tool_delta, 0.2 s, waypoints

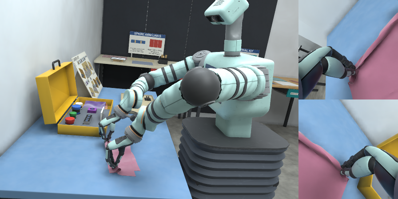R -131 463 952, 0 100 1, -98 0 -20, 0, tips 14 33 105, 20 41 105, 3 38 105. L -71 464 770, 0 100 0, 98 0 21, 0, tips 13 -34 105, 19 -43 106, 3 -40 105. Base. Camera 488, 3 28 96, 99 -11 0

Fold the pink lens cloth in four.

Rt500518493i497490496m501495497 L501503500500500499500t501486495i498510496m501503498 B500500500
